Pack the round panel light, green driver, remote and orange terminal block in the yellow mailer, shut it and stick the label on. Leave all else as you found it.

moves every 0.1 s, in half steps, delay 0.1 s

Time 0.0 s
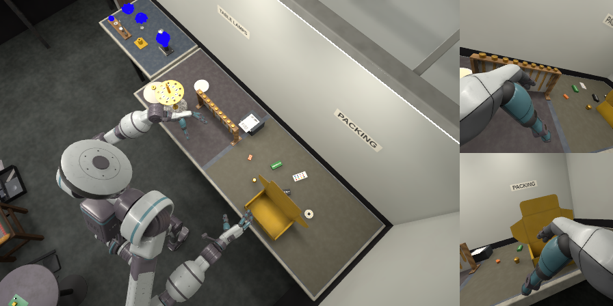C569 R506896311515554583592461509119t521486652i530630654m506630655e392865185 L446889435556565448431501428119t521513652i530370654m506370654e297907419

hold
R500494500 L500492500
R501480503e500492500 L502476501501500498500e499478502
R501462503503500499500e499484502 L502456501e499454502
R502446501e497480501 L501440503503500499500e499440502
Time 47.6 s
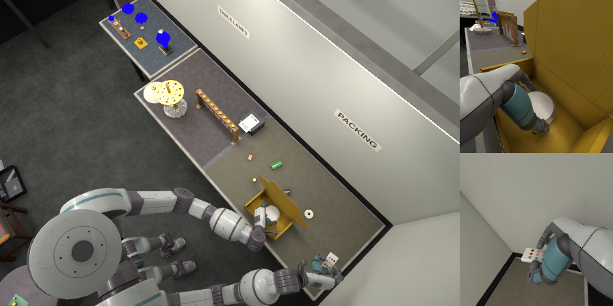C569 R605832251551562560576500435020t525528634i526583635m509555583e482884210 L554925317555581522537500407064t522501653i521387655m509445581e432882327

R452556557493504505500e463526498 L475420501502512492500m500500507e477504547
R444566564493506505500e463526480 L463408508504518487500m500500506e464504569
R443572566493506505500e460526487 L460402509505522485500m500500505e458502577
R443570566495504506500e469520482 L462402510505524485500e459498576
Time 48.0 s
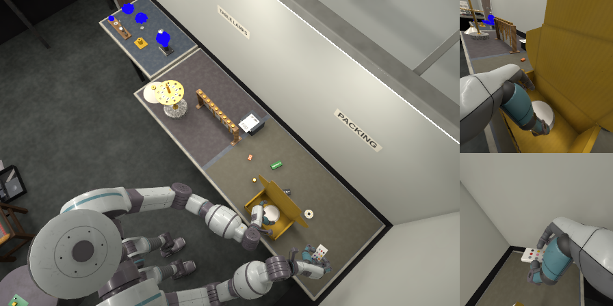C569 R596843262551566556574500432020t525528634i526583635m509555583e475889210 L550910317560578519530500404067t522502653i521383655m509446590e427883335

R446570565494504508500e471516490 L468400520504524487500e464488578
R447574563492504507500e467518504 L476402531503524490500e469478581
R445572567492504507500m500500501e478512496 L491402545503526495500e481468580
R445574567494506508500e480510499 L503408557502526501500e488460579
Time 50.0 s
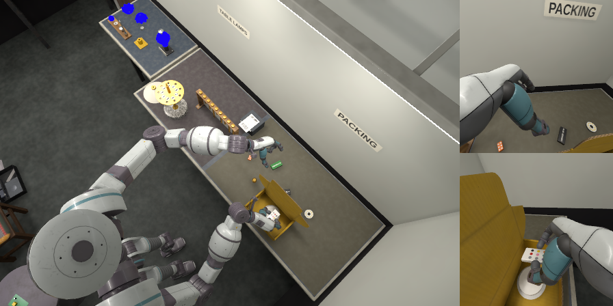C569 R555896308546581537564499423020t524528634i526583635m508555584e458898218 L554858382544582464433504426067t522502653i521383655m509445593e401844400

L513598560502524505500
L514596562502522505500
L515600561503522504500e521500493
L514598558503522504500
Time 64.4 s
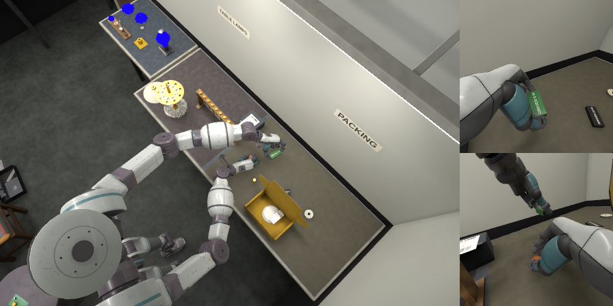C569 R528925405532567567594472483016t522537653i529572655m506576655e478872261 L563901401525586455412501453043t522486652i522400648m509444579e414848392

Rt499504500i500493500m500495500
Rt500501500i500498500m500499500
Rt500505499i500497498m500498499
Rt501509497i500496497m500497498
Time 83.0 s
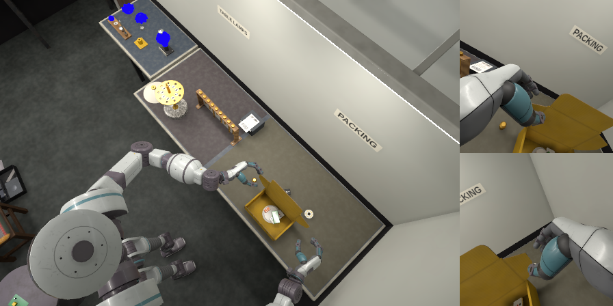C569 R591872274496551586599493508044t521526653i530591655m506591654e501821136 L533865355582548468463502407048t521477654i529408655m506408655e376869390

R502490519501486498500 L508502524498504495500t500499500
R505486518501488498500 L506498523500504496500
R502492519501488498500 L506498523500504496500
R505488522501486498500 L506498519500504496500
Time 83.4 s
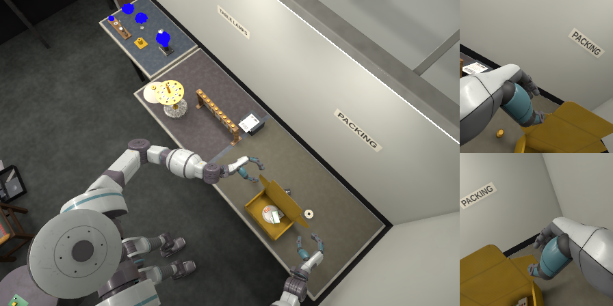C569 R592870279489551586598491518044t521526653i530591655m506591654e508810141 L534865361582545465460503409046t521475653i529409655m506409655e373866392

R507486526501484498500 L502500510
R508482529501482498500
R506484529501480498500 L500502500
R508480537502474496500
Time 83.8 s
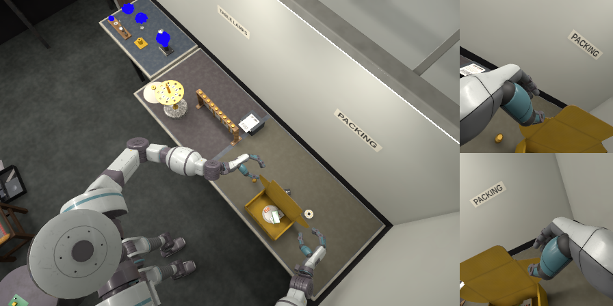C569 R593866285479549584595489530044t521526653i530591655m506591654e517793153 L535864363582544463458503409045t521474653i529409655m506409655e372866393

R509474549504468495500
R509472554504466495500
R508476546502470496500e527484573
R505486531501480498500e516498545
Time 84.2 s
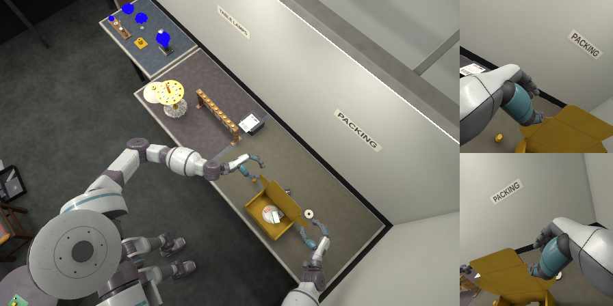C569 R594861293464548580587485548044t521526653i530591655m506591654e523786166 L535864363582544464458503409045t521474653i529409655m506409655e372866393

R501494512e506502516
Re500502500
hold
hold
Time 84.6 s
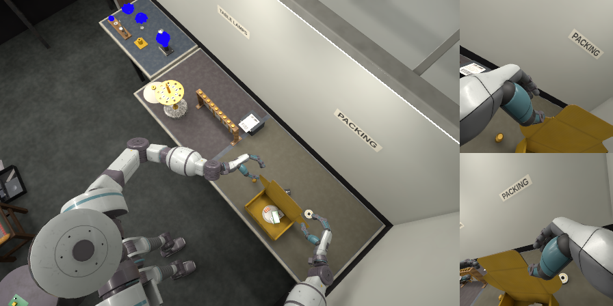C569 R594860296457548577582485555044t521526653i530591655m506591654e526786172 L535865363582544463458503409045t521474653i529409655m506409655e372866393

hold
hold
R501502503 L501502503
L500504500
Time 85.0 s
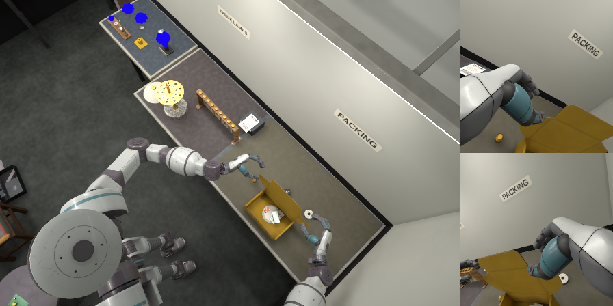C569 R594859297457548577582484555044t521526653i530591655m506591654e525786172 L535865363582544464458503409045t521474653i529409655m506409655e372866393

L500504500
L500500500
hold
R497502501t500502500i500498500m500498500 L500502500t500498500i500503500m500502500
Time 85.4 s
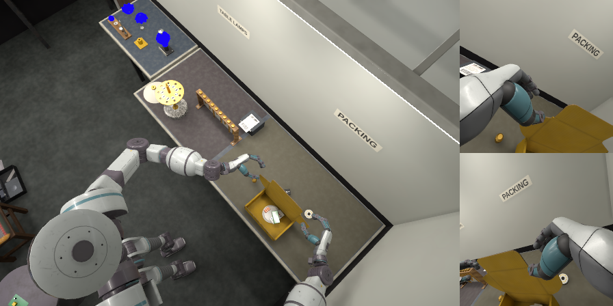C569 R594860297457548577582484555044t521526653i530591655m506591654e526787172 L535865364582544463458503409045t521474653i529409655m506409655e372866393

R491502509t500505500i500495500m500495500 L504516497t500495500i500506500m500505500e501500498
R486500515i500495500 L505528494t500495500m500505500
R481498520t500504500i500495500m500495500 L505534494t500495500i500506500m500505500
R481500520t500503500i500495500m500495500 L505536494t500495500i500506500m500505500
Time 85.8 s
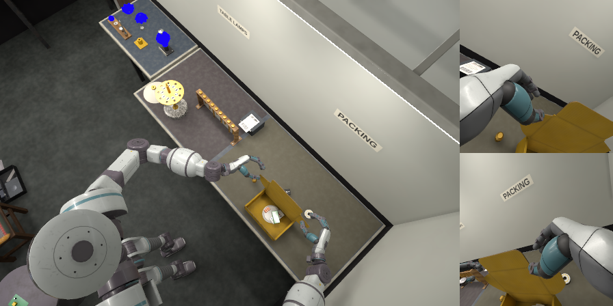C569 R592860299457548577582484555036t522530653i530586655m506586654e525787172 L536869363582544463458503409036t522470653i529415655m506413655e372866392

R481500520t500503500i500495500m500495500 L505534494t500495500i500506500m500505500
R481498520t500503500i500494500m500495500 L506534492t500495500i500506500m500505500
R481500520t500504500i500494500m500495500 L506536492t500495500i500506500m500505500
R481500520t500504500i500494500m500495500 L507536495t500495500i500506500m500505500e504514487
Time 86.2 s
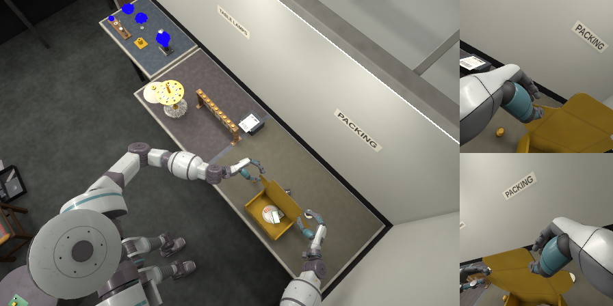C569 R588860303457548577582484555026t522533653i530580655m506580654e525787172 L537877361582544463458503409024t522465654i529422655m506419655e372871388

R481500522t500504500i500494500m500495500 L507536495t500495500i500506500m500505500e503512488
R481500520t500504500i500494500m500495500 L505536494t500495500i500506500m500505500
R481498520t500504500i500494500m500495500 L506536492t500495500i501506500m500506500
R482498518t499504500i500494500m500495500 L506532492t499495500i501507500m500506500
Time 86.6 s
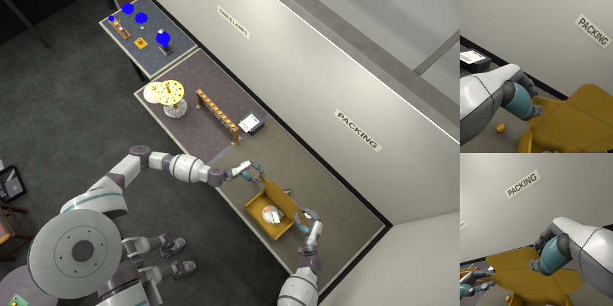C569 R584860308457548577582484555015t522538653i530573655m506574655e526788173 L538884360582544463458503409011t522459654i529429655m506425655e372874385

R489498513t499504500i500494500m500495500 L503520495t499495500m500506500
Rt500504500i500494500m500495500 L500508500t500495499i500504499m500506499
Rt500505500m500495500 Lt500499499m500501499
Rt500505500i500497499m500495500 Lt501493498i499505498m500502499
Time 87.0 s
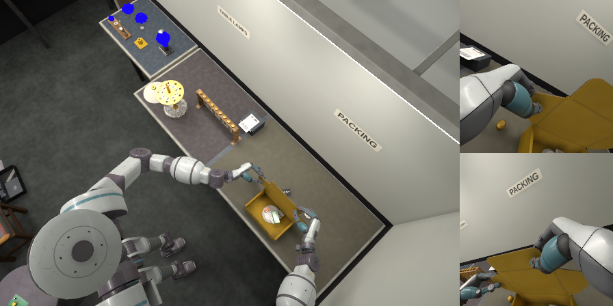C569 R582859310457548577582484555003t521543653i530566655m506567655e526788173 L539888359582544463458503409002t521455654i530435655m506431655e373876382

Rt500505500 Lt501488496i499508497m500503498
R500500500501500498500t500503499i500495498m500499499 Lt501484495i499510497m500505498
R498502499507500490500t501507497i500491497m500499498
R495504497516500481500t501512496i499488496m500497498
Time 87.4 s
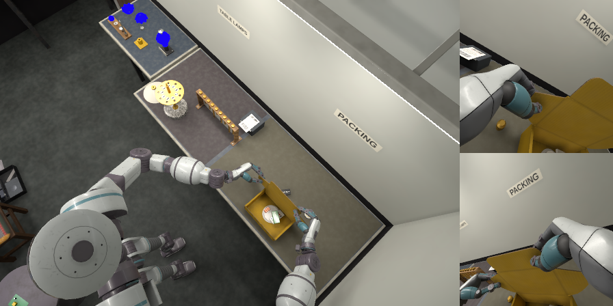C569 R582859310458548577582483555000t521545653i530565655m506565654e526788173 L539888359582544463458503409000t521454653i530436655m506431654e373876382

R495506493523500476500t501513495m500497498
R495506493525500472500t501513496i499488496
R495508493526500470500
R496508494526500470500
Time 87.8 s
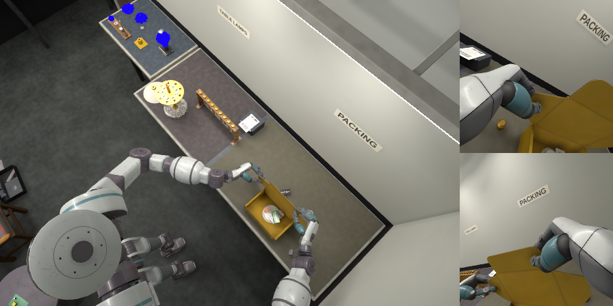C569 R581860309466543584576460551000t522546653i530566656m506563653e523803167 L539888359582544463458503409000t521454653i530436655m506432654e372876382

R496510494526498470500i499486495m500499500
R495510493526498470500
R493512492526498470500e488554510
R493514492527498468500t498513496i500486495m500499500e492548516
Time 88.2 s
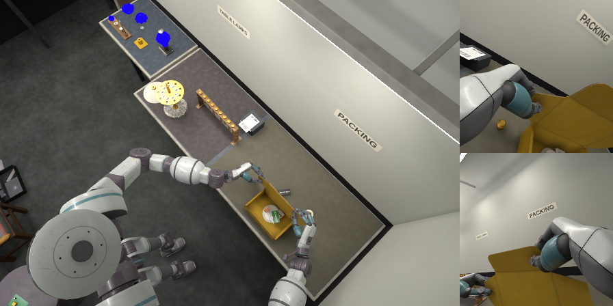C569 R580860308473534590564437543000t524545653i529566656m506562653e519816165 L539888359582544463458503409000t521454653i530436655m506432654e373876382

R494514490525496468500e492548521
R491518491523496467500e493546523
R490518488521494466500
R488522488518494467500
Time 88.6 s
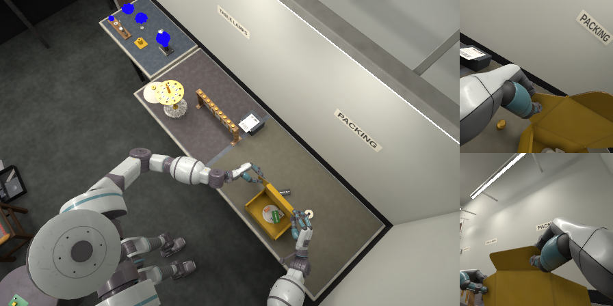C569 R577862306477525594545417533000t524545653i530566656m506562653e518825168 L539888359582544463458503409000t521454653i530436655m506432654e373876382

R488524488517494466500
R490528488516494463500t496511496m500499499
R491534491514494462500
R495538493513496464500
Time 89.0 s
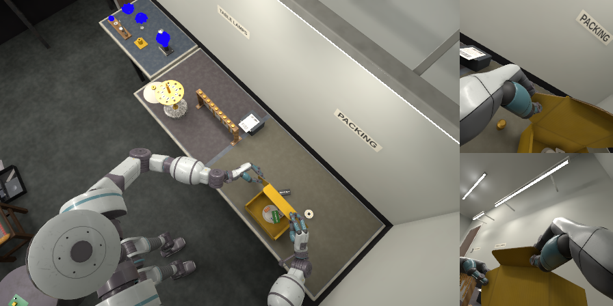C569 R575865303479520596521405524000t524547653i530566656m506563653e517831174 L539888359582544463458503409000t521454653i530436655m506432654e373876382

R497540496513498464500
R501540498515498465500m501495498
R504540502517498466500
R505540504517500466500
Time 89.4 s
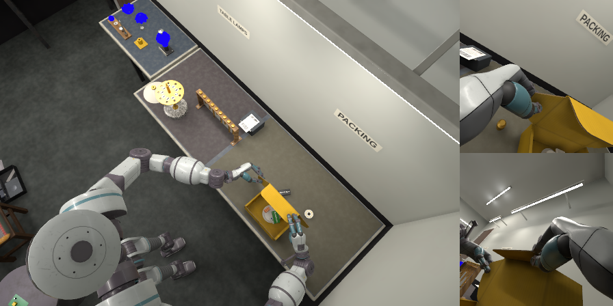C569 R574872303482514597496401513000t521546653i530564655m506567654e517838182 L539888359582544463458503409000t521454653i530436655m506432654e373876382

R506536505514500471500
R506534505511500477500
R505526504506500487500
Rt502510497i499489496
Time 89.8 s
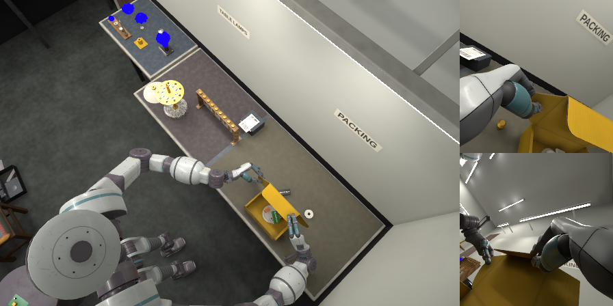C569 R575876303484505599476403501001t519546652i530564655m506571656e516845196 L539888359582544463458503409000t521454653i530436655m506432654e373876382

hold
hold
R501502503488498510500t502505499i500494498m500494497e507484472
R500494500483498521500t499500500i501500500m500499500
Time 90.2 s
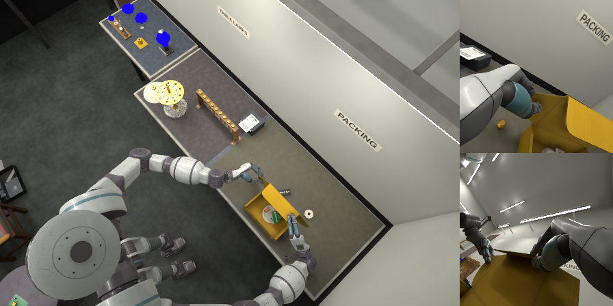C569 R575876303484506599477403502001t518546653i530564655m506571656e516845197 L539888359582544463458503409000t521454653i530436655m506432654e373876382

R497486496480498528500t500499500i500501500m500501500
R495478496478500532500m500501500
R497474496480500532500t500499500i499501500m500501500
R500476496482500533500t500498500m500501500e503462444
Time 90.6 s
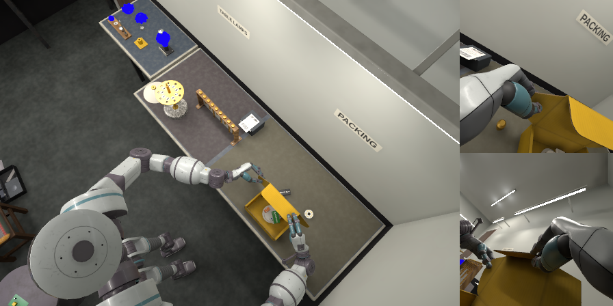C569 R574872303481516597498401516005t518545653i530567656m506573656e517839183 L539888359582544463458503409000t521454653i530436655m506432654e373876382

R503482495482502533500t500495500i500507501m500505500e503462453
R507482495482504533500t502491500i500510498m500506499
R510482494484504532500t503489501i500516498m500508499
R510486494486504533500t503488500i499518496m500509498
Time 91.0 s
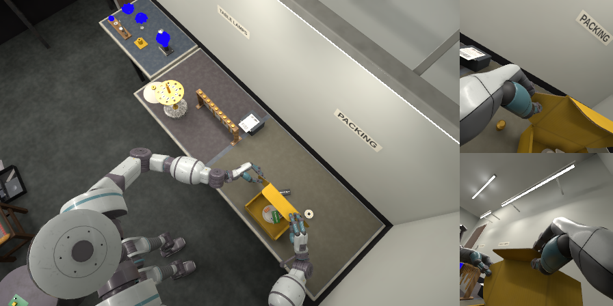C569 R575868302478522595519406527017t519539653i530574656m506578656e517833175 L539887359582544463458503409000t521454653i530436655m506432654e373876382

R512488490486504533500t502488500i500513499m500510499
R516484486486504533500t501489500i500508500m500510499
R525488472485506531500t500493500
R532492462485508531500t500497500i500501501m500503500
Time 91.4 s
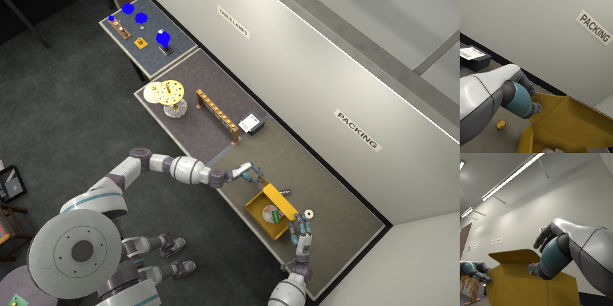C569 R578866299475526593542416535044t521525653i530590654m506589654e517827168 L539888359582544463458503409000t521454653i530436655m506432654e373876382

R536494458485510531500t500501500
R534496463485510531500
R530496475485512531500
R528498485485512531500e501464476
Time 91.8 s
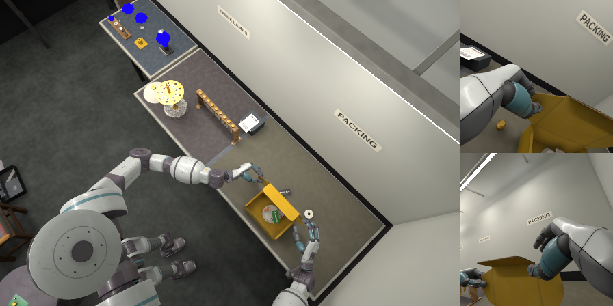C569 R585864291475531592562433540046t521524653i530591655m506591654e516821160 L539888359582544463458503409000t521454653i530436655m506432654e373876382

R525498490485512531500e503464481 Lt500486495i500509496m500502499
R523498494483514530500e501466485
R523496498484514528500e500466487
R521498499483514530500
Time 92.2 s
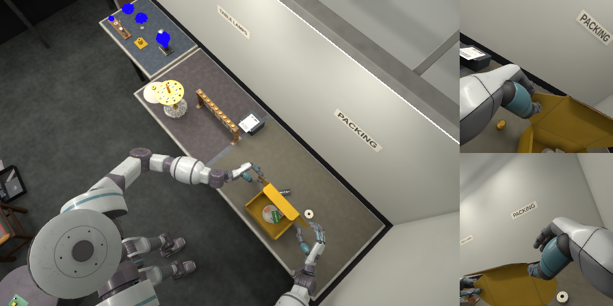C569 R591863289476535590581456539045t521525653i530591655m506591654e516811156 L539887359582543463458504409000t521453653i530436655m506432654e373876382

R520506501483512530500
R521496503484512528500
R520498505483514530500
R520500505483514530500
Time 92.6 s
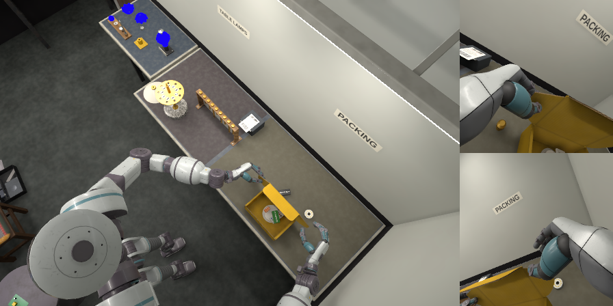C569 R595864289476540588590476536045t521525653i530591655m506591654e517805155 L539888359582544463458503409000t521453653i530436655m506431655e373876382

R516500503485512526500
R514500503488508521500
R509500500492506512500
hold
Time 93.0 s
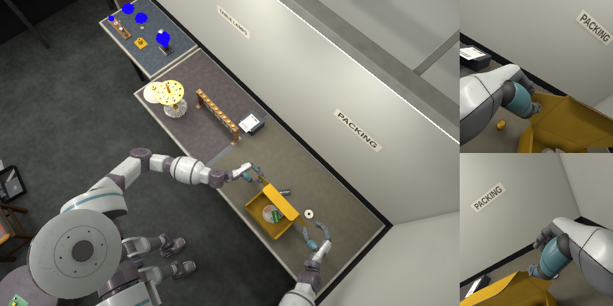C569 R598864290475543587595496530045t521525653i530591655m506591654e520795159 L539888359582544463458503409000t521453653i530436655m506431655e373876382

hold
hold
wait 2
R500498500
hold
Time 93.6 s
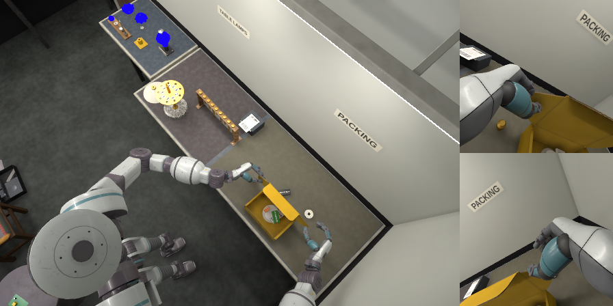C569 R598864290475544586596497529045t521525653i530591655m506591654e520793159 L539888359582544463458503409000t521453653i530436655m506431655e373876382

hold
R500500500
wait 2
R498516504t500503500i500497500m500497500
R496530507t500505500i500495500m500495500 Lt500488496i499509497
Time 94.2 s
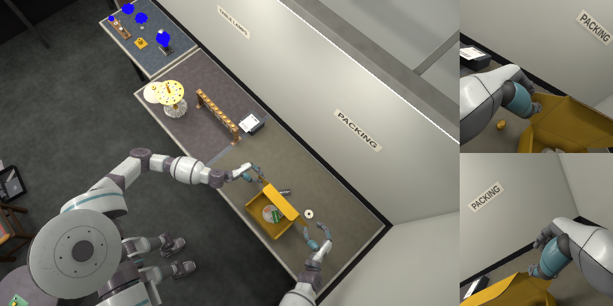C569 R599864290475544586596497529045t521525653i530591655m506591654e520793159 L539888359582544463458503409000t521453653i530436655m506431655e373876382

R496540509i500495500m500495500
R496536509t500504500i500495500m500495500
R496536509500498500500t500503500i500495500m500495500 Lt500489496
R496536507t500503500i500495500m500495500
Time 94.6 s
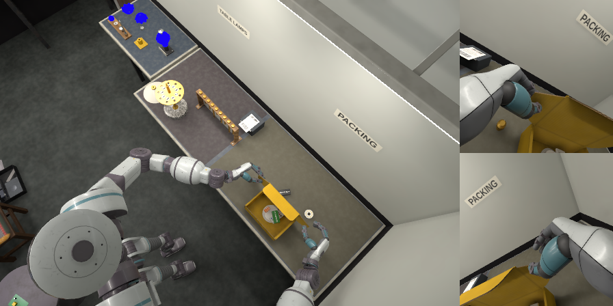C569 R597873292475544586595497530033t522530653i530584655m506584654e521799162 L539888359582544463458503409000t521453653i530436655m506431654e373876382

R496536509t500504500i500495500m500495500
R493538510t500504500i500495500m500495500
R496536509t500504500i500495500m500495500
R496536507t500504500i500495500m500495500
